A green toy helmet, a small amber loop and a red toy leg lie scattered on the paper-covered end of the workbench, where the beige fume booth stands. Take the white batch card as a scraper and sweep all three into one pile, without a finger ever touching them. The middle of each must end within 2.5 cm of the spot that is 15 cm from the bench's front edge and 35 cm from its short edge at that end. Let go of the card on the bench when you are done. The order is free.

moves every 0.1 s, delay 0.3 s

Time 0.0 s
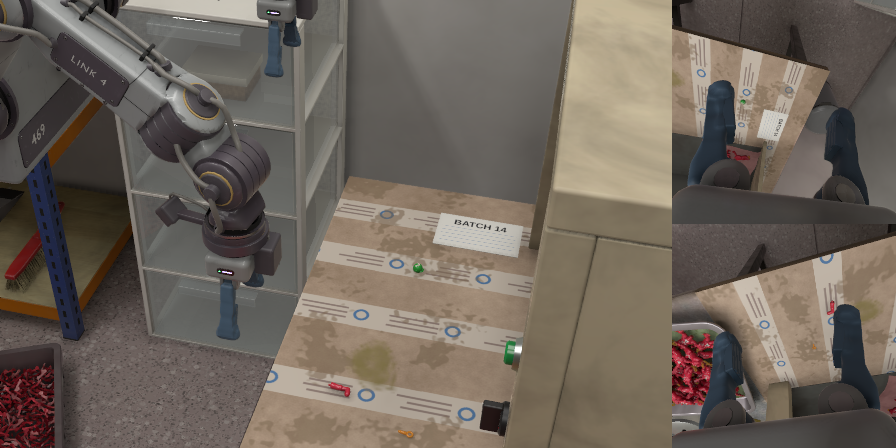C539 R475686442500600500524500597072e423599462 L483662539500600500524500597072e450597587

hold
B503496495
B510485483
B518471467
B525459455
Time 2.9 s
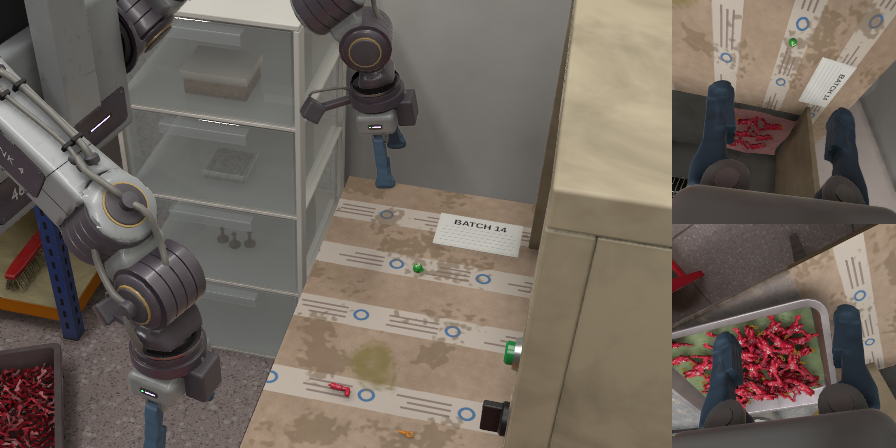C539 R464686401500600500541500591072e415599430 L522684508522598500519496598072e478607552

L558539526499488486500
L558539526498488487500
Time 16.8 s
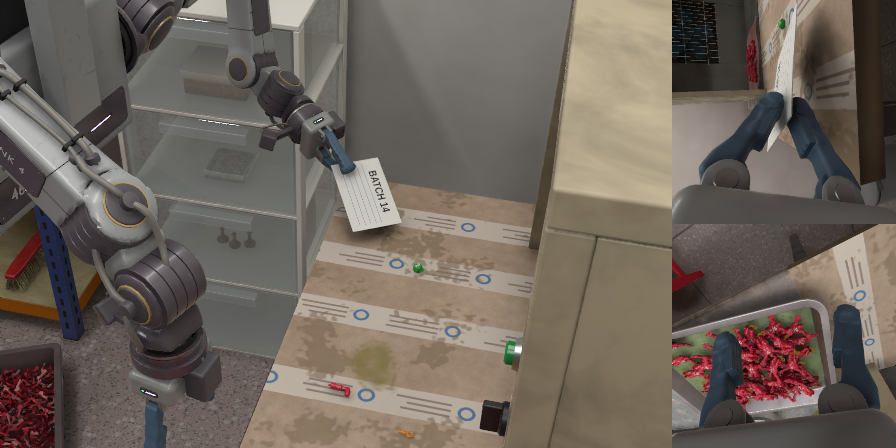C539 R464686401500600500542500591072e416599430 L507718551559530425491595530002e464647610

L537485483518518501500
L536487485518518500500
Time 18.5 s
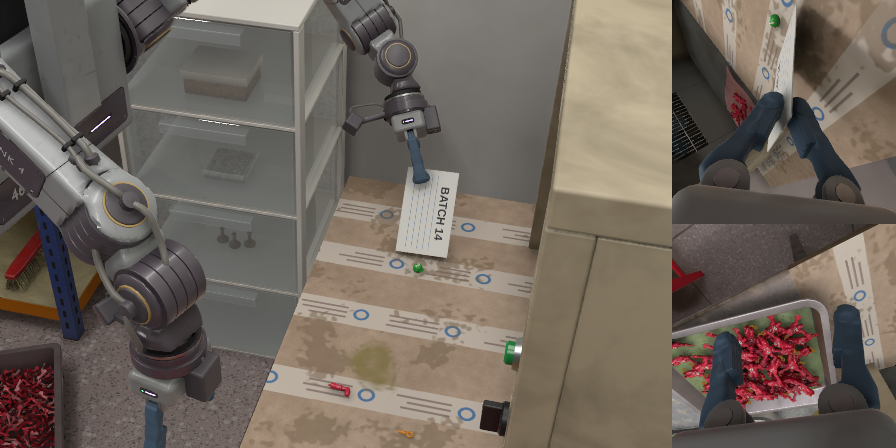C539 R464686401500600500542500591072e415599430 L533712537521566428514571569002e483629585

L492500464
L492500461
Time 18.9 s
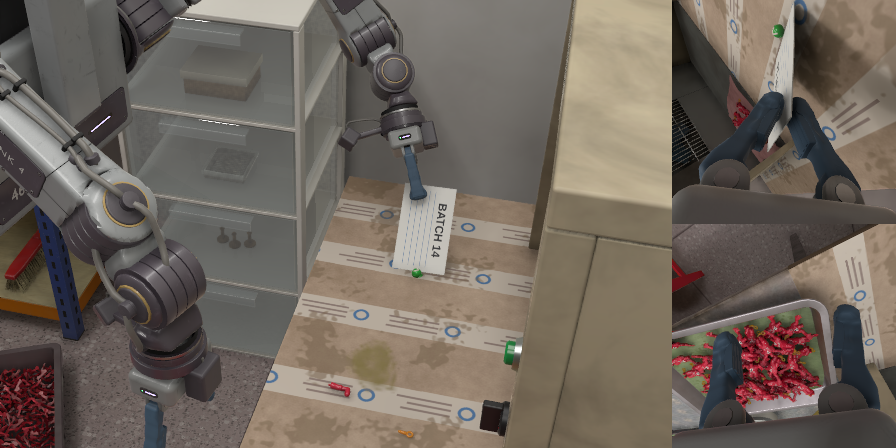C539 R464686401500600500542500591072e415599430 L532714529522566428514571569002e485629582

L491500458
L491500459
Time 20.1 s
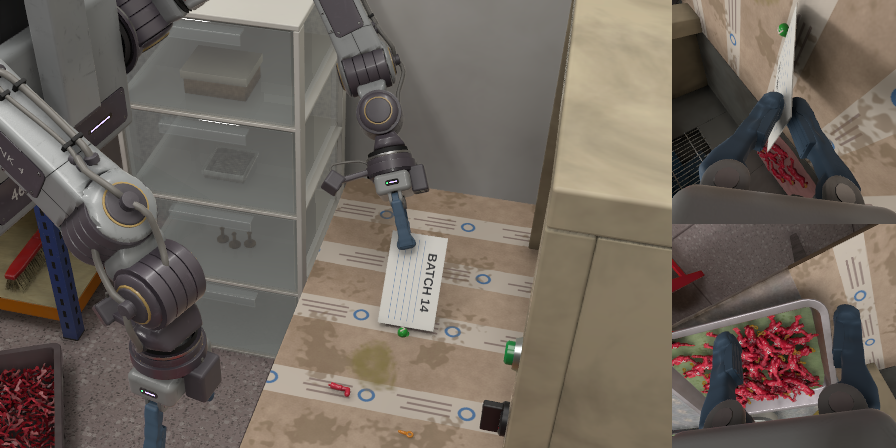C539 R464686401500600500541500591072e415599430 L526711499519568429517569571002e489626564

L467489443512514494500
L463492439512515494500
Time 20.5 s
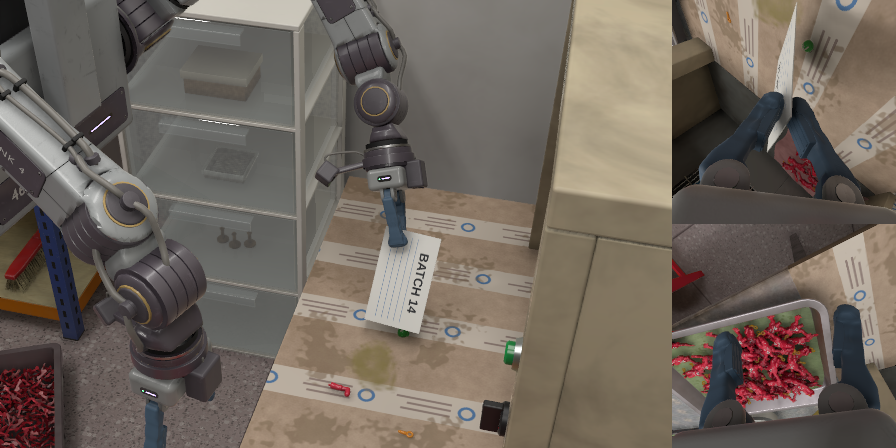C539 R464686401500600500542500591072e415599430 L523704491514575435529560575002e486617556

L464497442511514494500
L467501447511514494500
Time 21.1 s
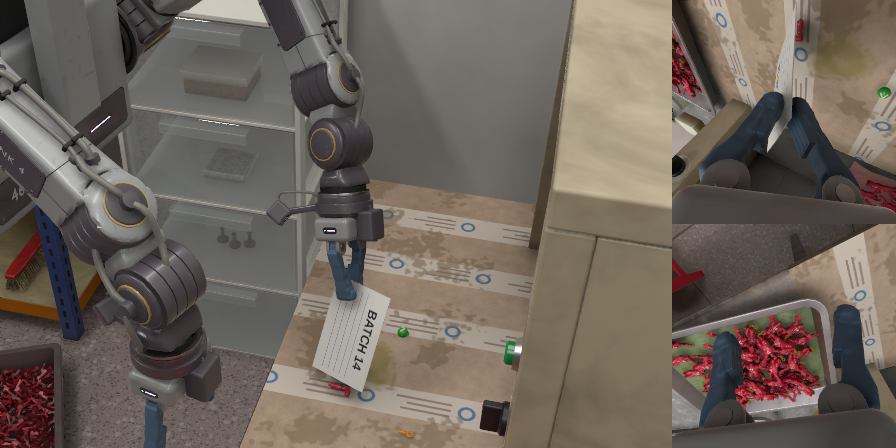C539 R464686401500600500542500591072e415599430 L505701462507586449553540575002e477612530

L499502498
hold
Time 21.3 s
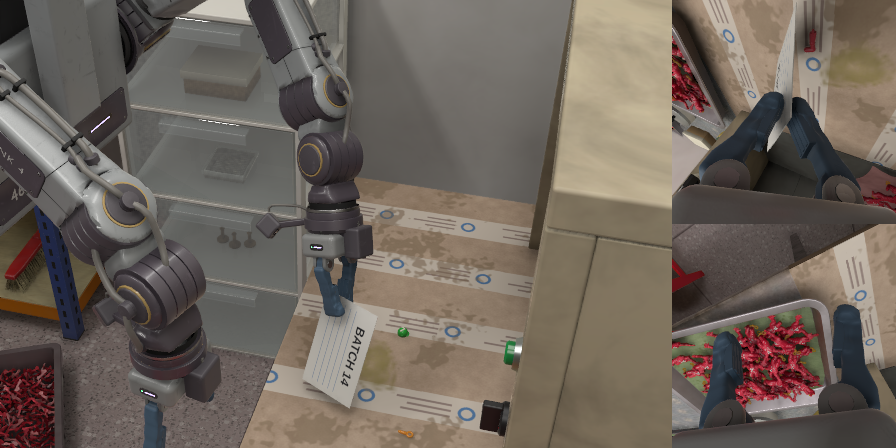C539 R464686400500600500542500591072e415599430 L502703457507587452558536573002e474614524

hold
hold
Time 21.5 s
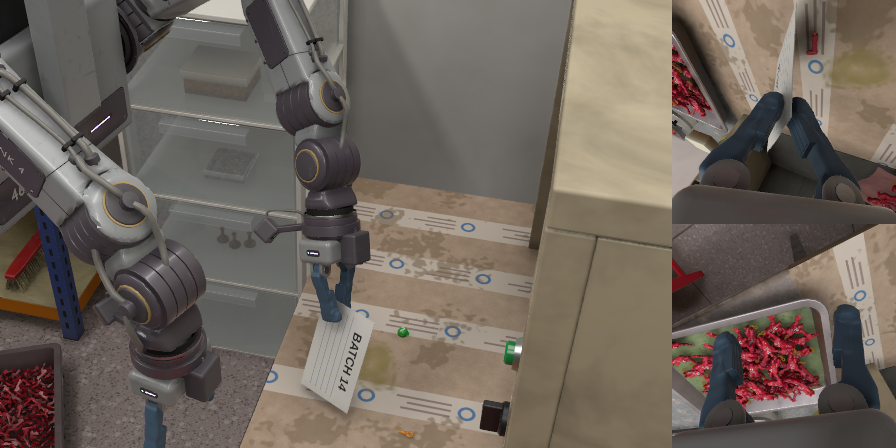C539 R464686401500600500541500591072e415599430 L502703457507588453560535573002e474614522

hold
hold
hold
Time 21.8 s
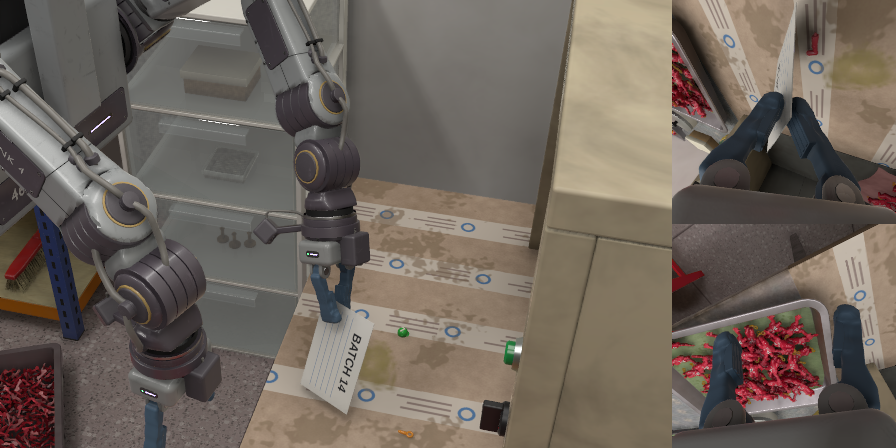C539 R464686401500600500542500591072e415599430 L502704456507588453560535572002e474614522

L501500501
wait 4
L502506502501503500500
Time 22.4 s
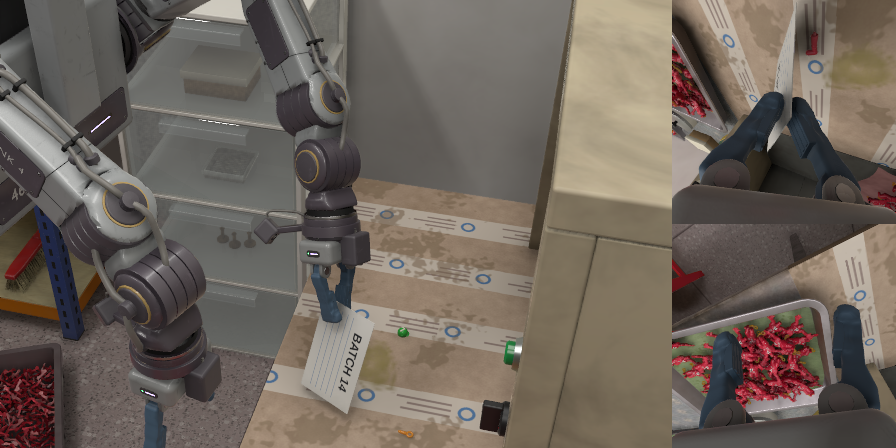C539 R464686401500600500541500591072e415599430 L502704457507588453560535572002e474614522

L505511505501505500500
L510512510
L515509516500503500500
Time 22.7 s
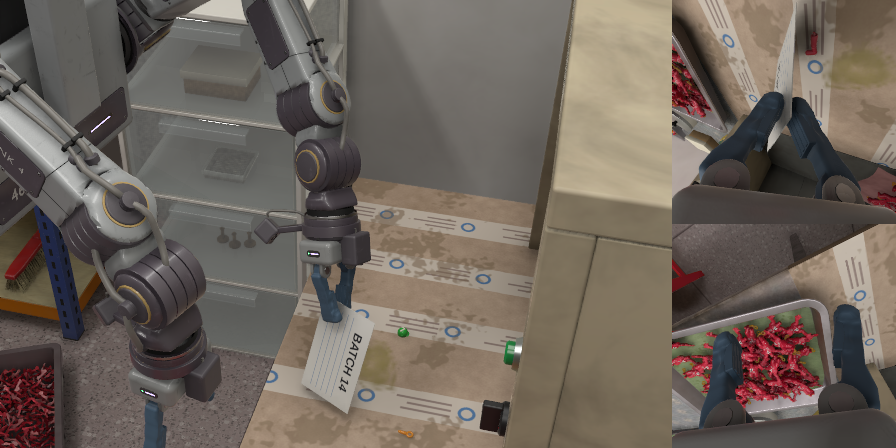C539 R464686401500600500542500591072e415599430 L502704457507588453560535572002e474614522

L519505521
L523502526
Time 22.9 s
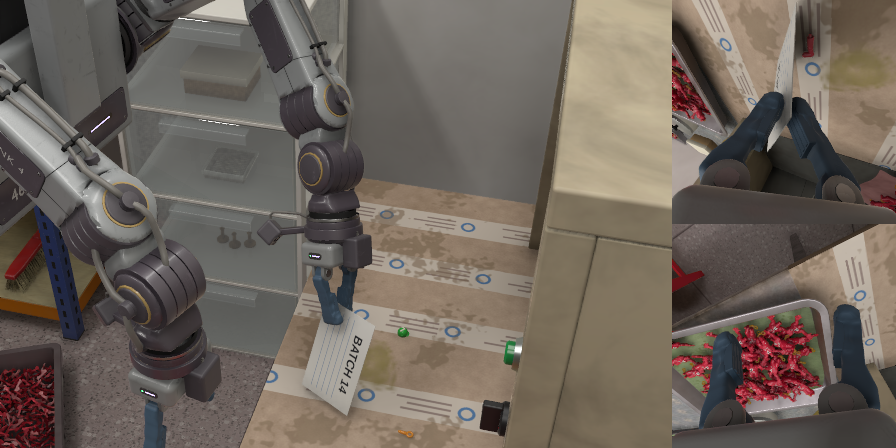C539 R464686401500600500542500591072e415599430 L503706457505588453562534571002e475615522

L526501529
L528500531
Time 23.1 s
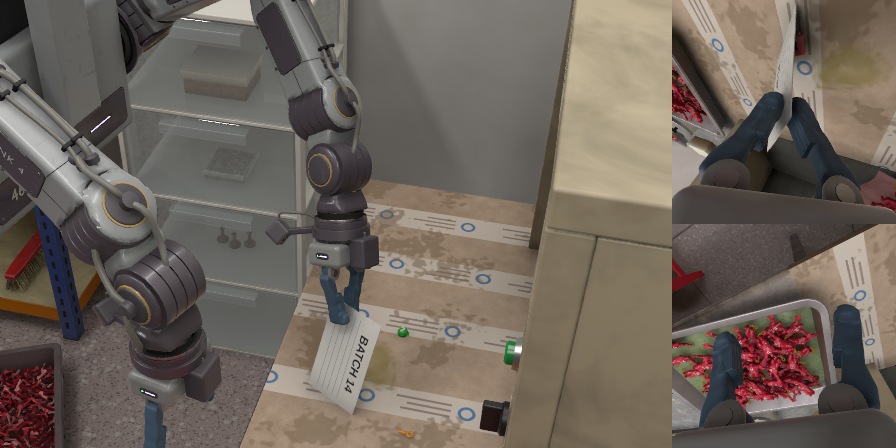C539 R464686400500600500541500591072e415599430 L505707460505588453563534570002e476617523

L529500532
L529500533
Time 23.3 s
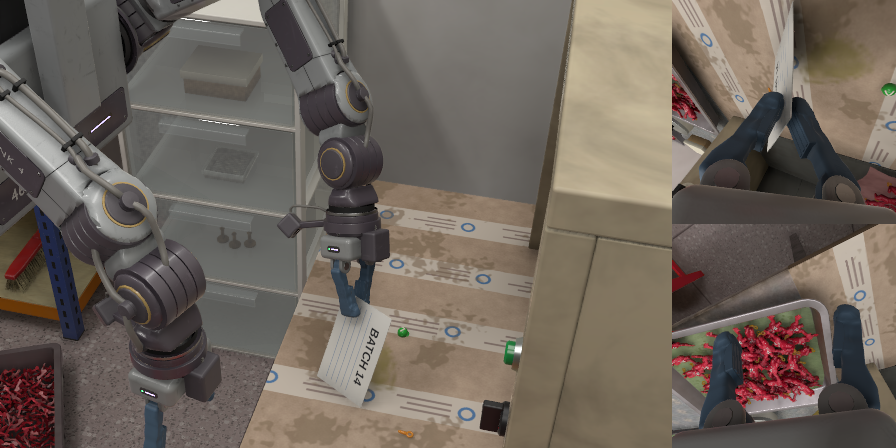C539 R464686401500600500541500591072e415599430 L509707464504588453563534570002e478617525

L529500532
L527500530
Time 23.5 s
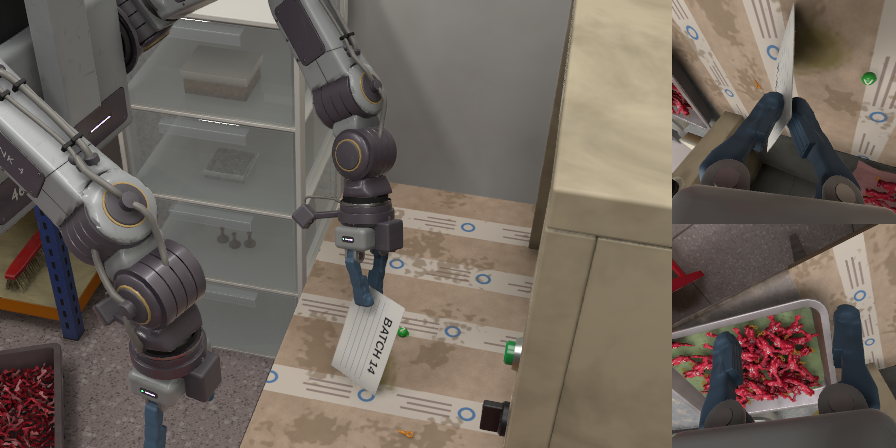C539 R464686401500600500541500591072e415599430 L513707469504588453563534570002e480617528

L522500524
L517499519
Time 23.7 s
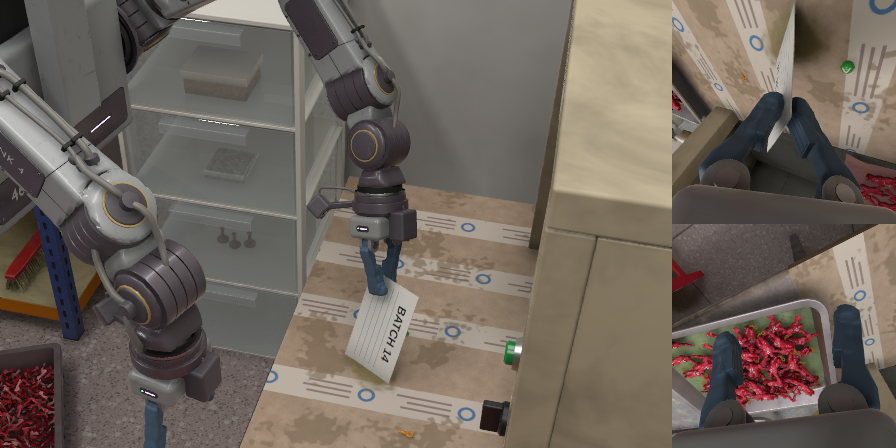C539 R464686401500600500541500591072e415599430 L517707474504588453563534570002e482618532

L509493511500496500500
L501486504499492500500
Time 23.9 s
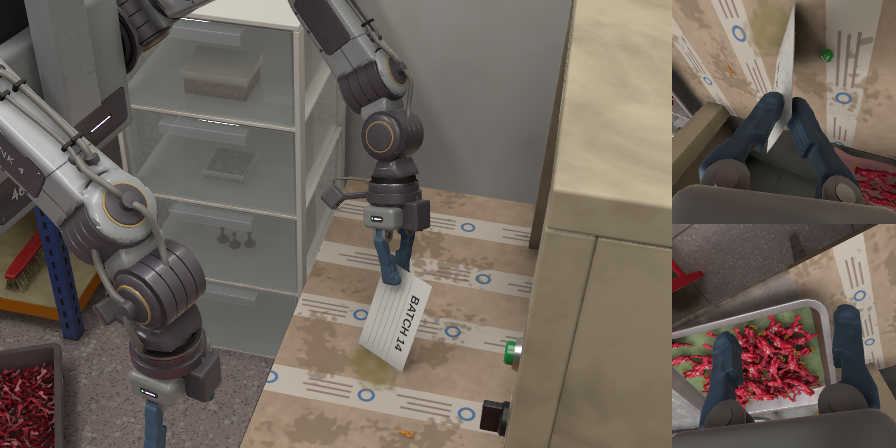C539 R464686401500600500541500591072e415599430 L522707478504588453563534570002e483618535

L496480494498487501500
L494479483497483501500
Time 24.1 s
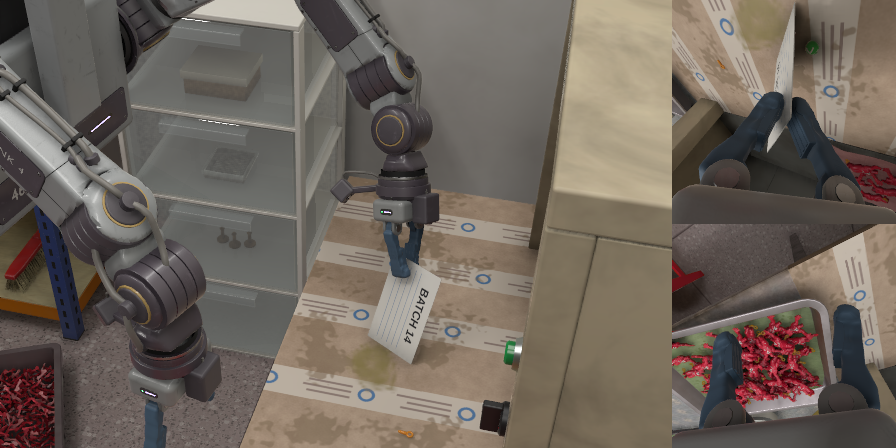C539 R464686401500600500541500591072e415599430 L524707481504588453563534570002e484619537

L494484468497480502500
L495491454497477502500
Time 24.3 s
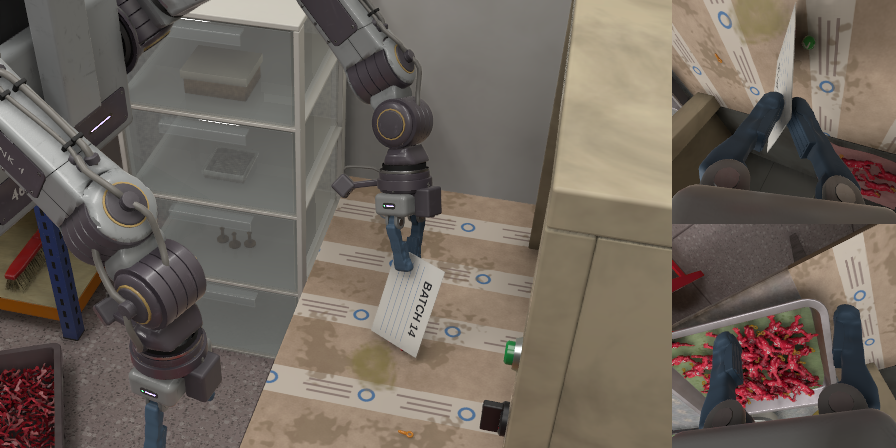C539 R464686401500600500541500591072e415599430 L524705482507588453560535572002e484618538

L495497445496476502500
L496500440496475501500
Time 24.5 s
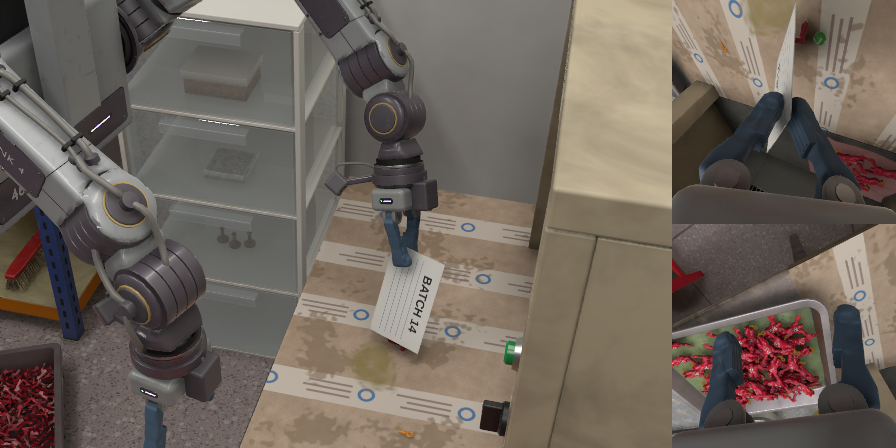C539 R464686401500600500541500591072e415599430 L524701479510587452552536577002e482615538

L495501438496475501500
L495502439496475500500
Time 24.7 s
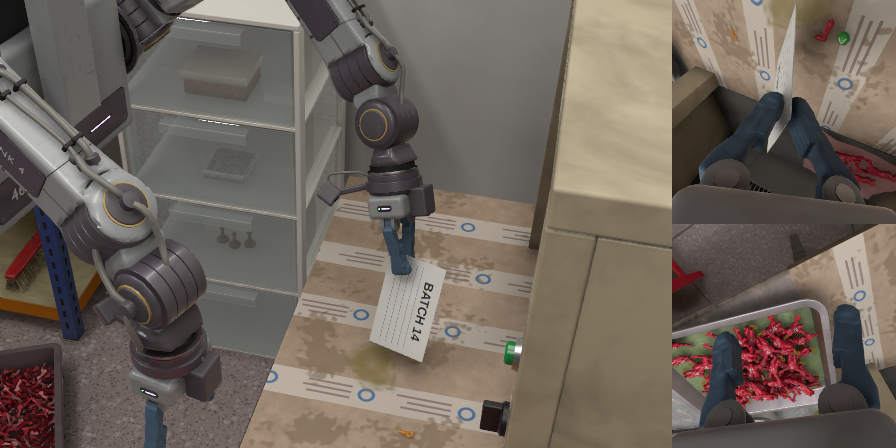C539 R464686401500600500542500591072e415599430 L523700472515587453542538582002e481614535

L494506444496476500500
L494509452496478500500
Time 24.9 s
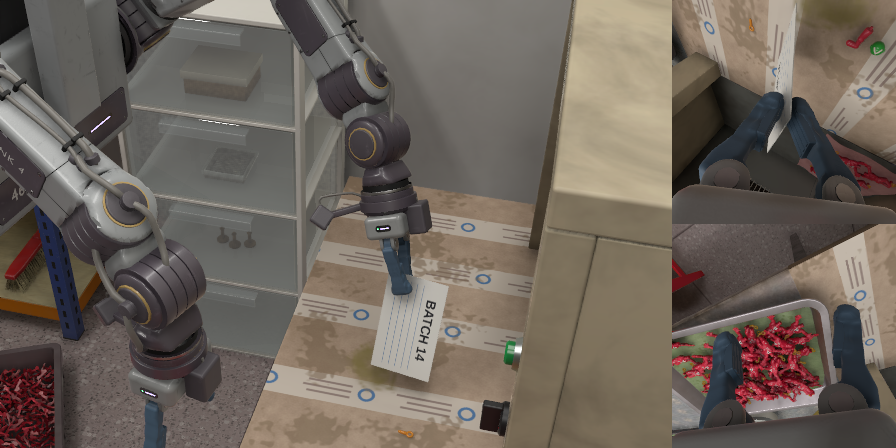C539 R464686401500600500542500591072e415599430 L522700463521586453531540587002e479616529

L495512465496482500500
L496512478497487500500
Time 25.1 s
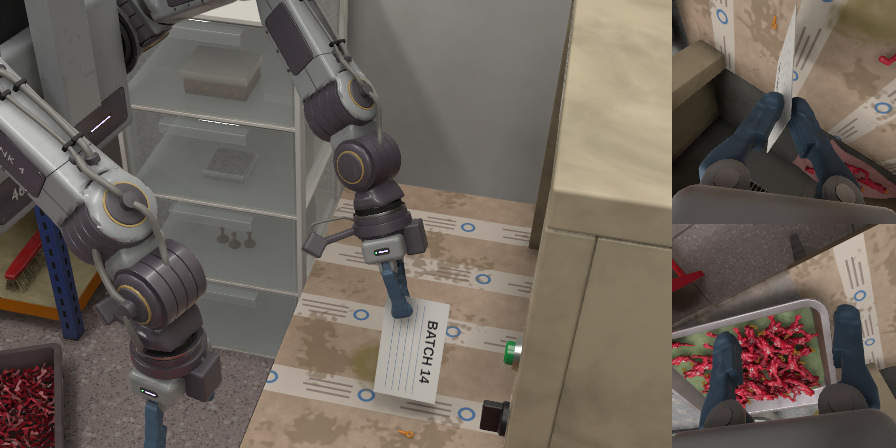C539 R464686401500600500542500591072e415599430 L522701454526585455519541589002e477619522

L497509489498492500500
hold
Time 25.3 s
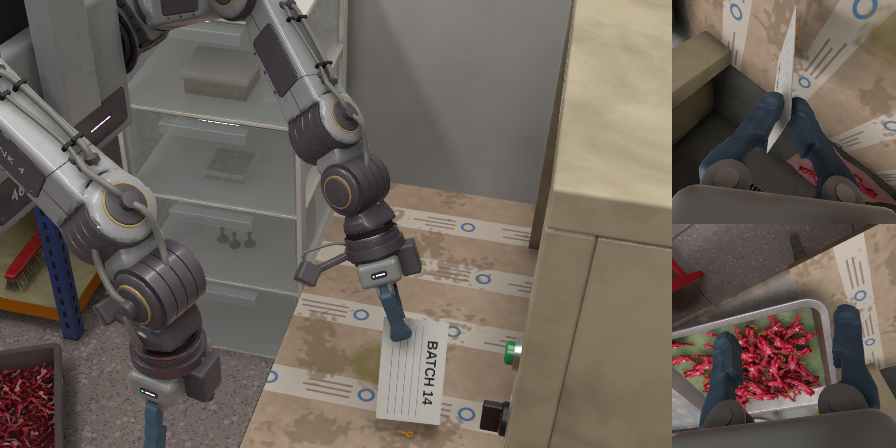C539 R464686400500600500542500591072e415599430 L521702446531584457508543590002e475623516

hold
hold
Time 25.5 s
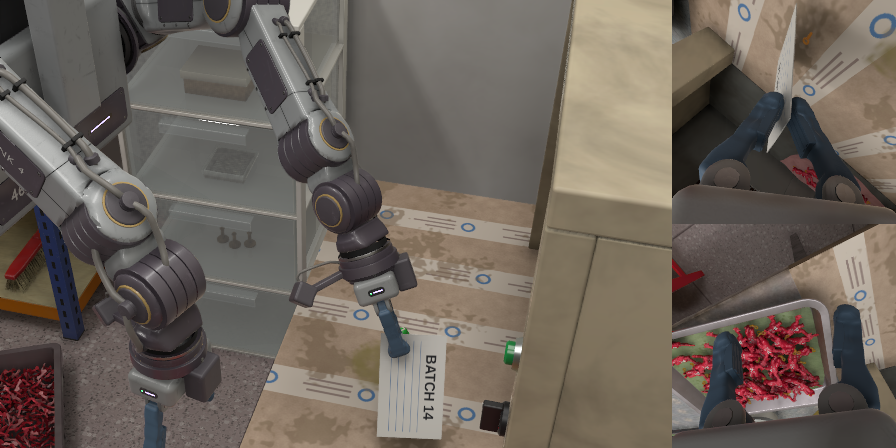C539 R464686400500600500541500591072e415599430 L520704443534584458501545589002e474626512

L500501500
hold
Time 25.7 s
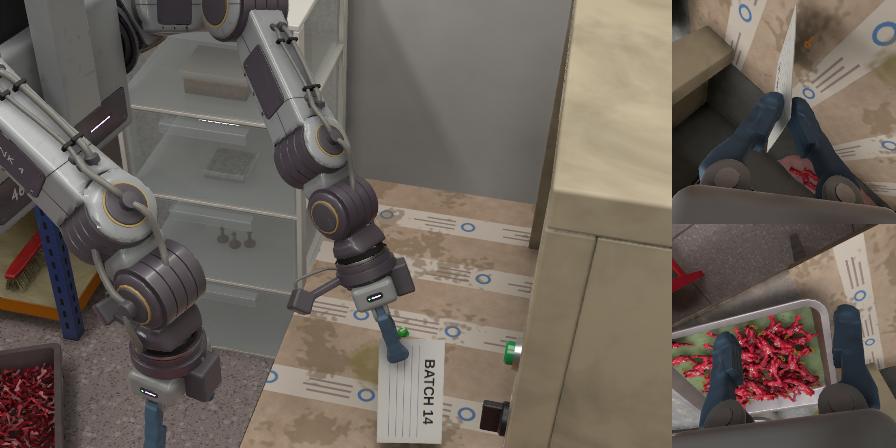C539 R464686401500600500541500591072e415599430 L520705442535584458499545589002e474627511

L500502500500499500500
L499505502500497500500
L498510505500495500500
L497511510500494500500e506502505
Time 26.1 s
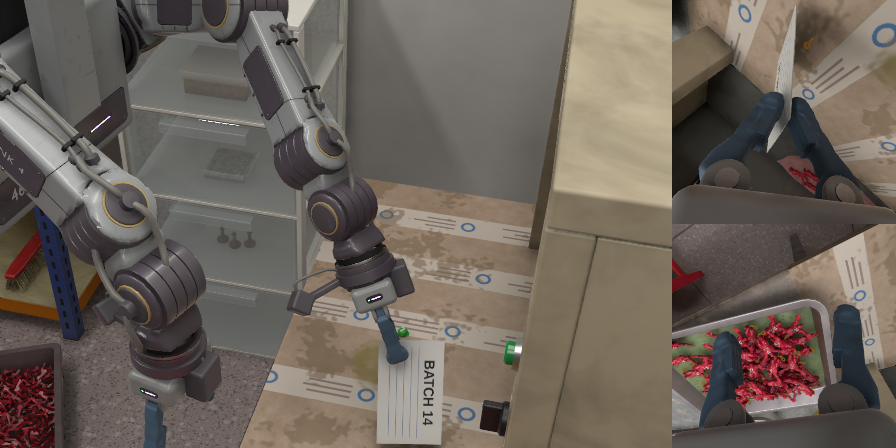C539 R464686401500600500541500591072e415599430 L520705442535584458499545589002e474628511

L497510515500495500500
L498506521
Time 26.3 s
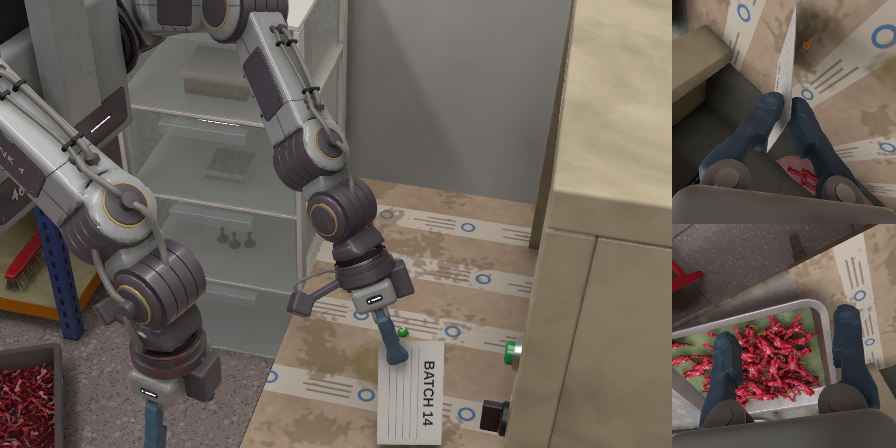C539 R464686401500600500541500591072e415599430 L520705442536584458498545589002e474628511

L498503526
L498501531
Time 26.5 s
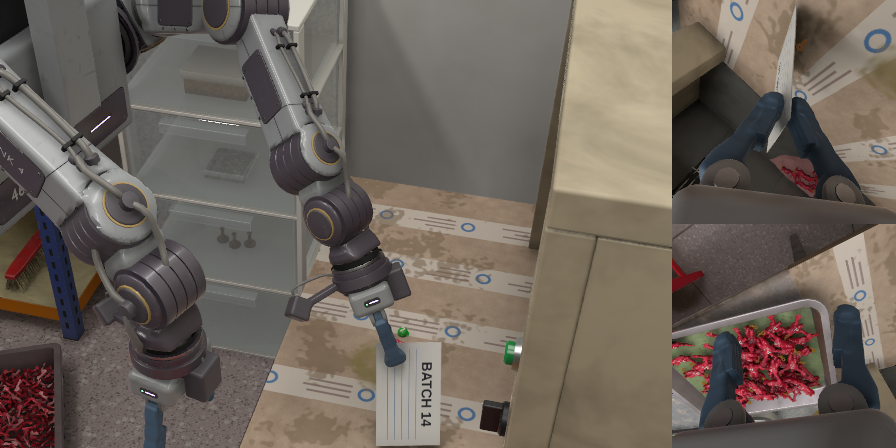C539 R464686400500600500541500591072e415599430 L519708444537583460495545589002e474628511

L497501535
L497500538
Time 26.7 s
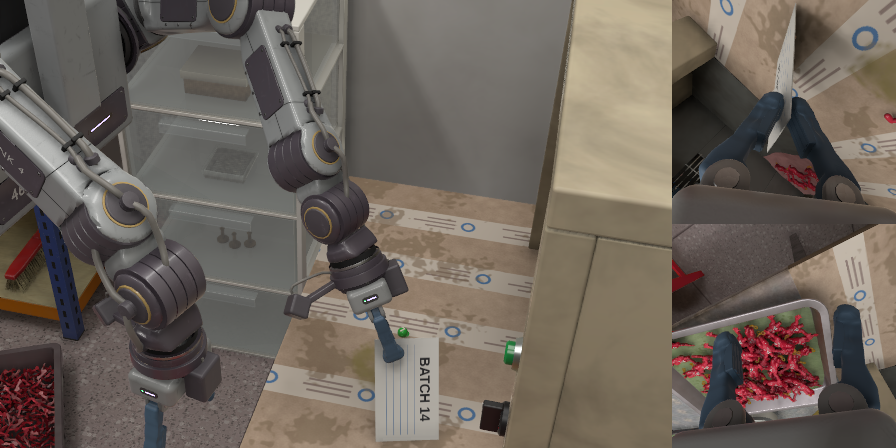C539 R464686401500600500541500591072e415599430 L519709447538583460493545589002e475628513

L497500540
L497500540
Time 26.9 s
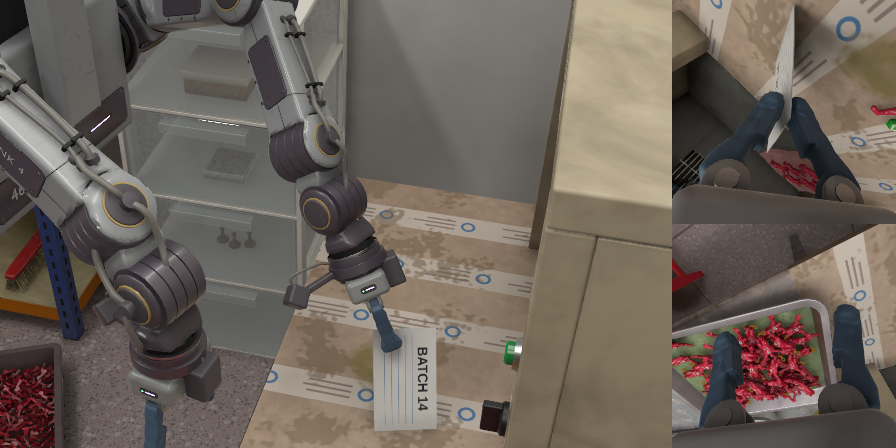C539 R464686401500600500541500591072e415599430 L519709450538583460493546589002e477625515

L497500540
L497500540
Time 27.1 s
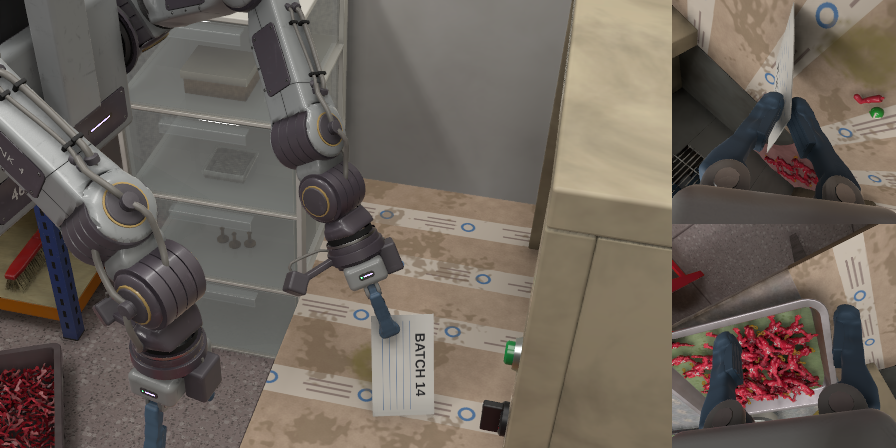C539 R464686401500600500541500591072e415599430 L518709458538583460494545589002e478622519

L497500539
L497500538
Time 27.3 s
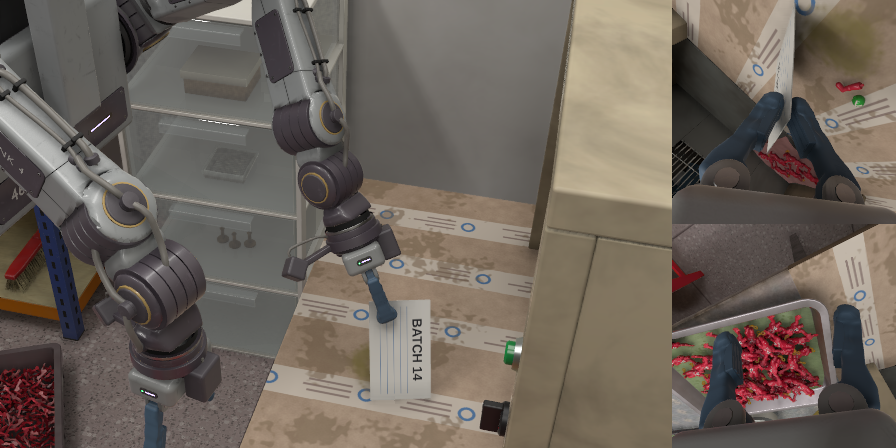C539 R464686401500600500541500591072e415599430 L518709464538583460493546589002e479620523

L497501535
L498500528
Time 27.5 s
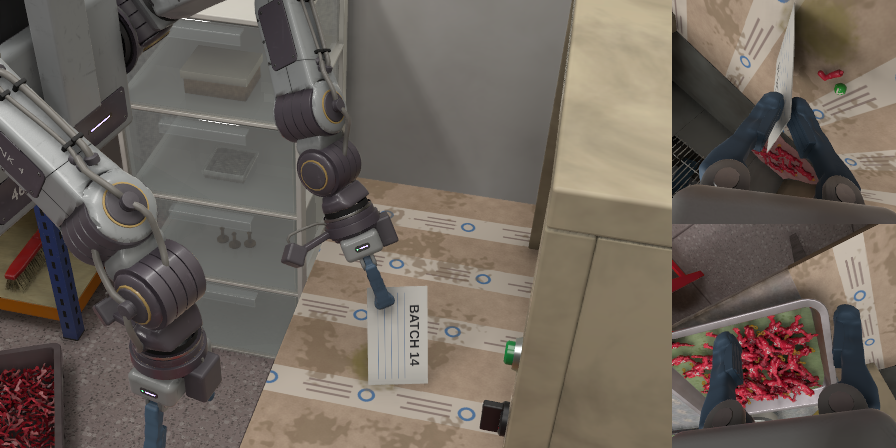C539 R464686401500600500541500591072e415599430 L517709470538583460494546589002e480617528

L498501521
L499500513
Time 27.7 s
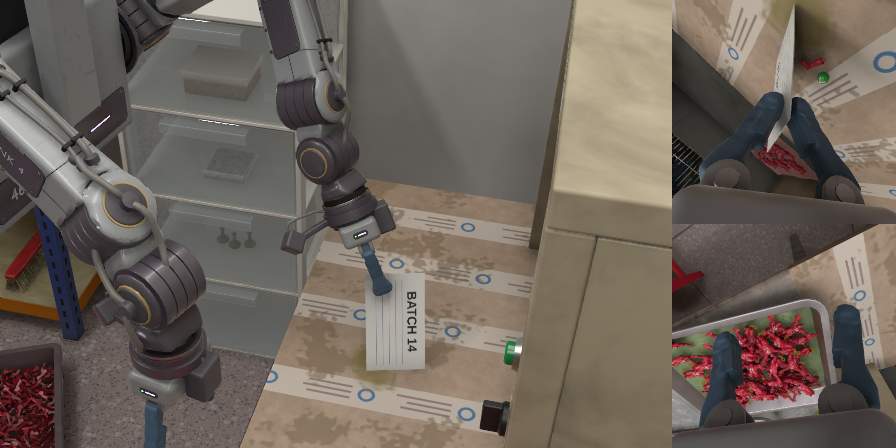C539 R464686401500600500541500591072e415599430 L517708476538583460494546589002e480615532

hold
hold
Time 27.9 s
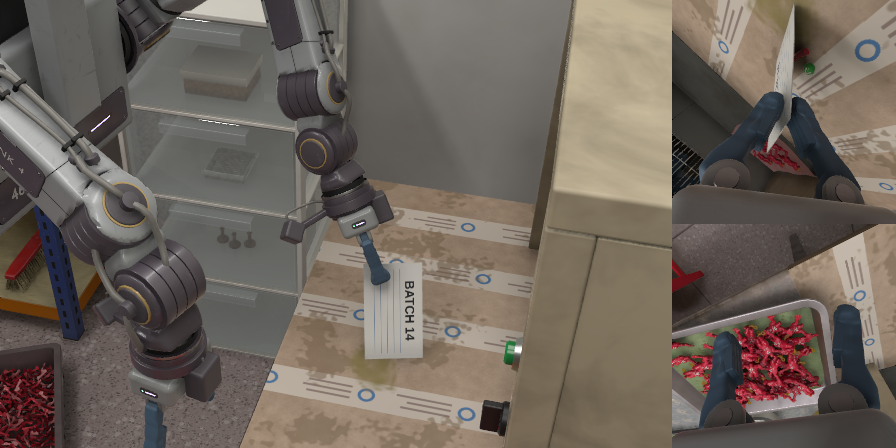C539 R464686401500600500541500591072e415599430 L516709481538583460494545589002e481614536

hold
hold
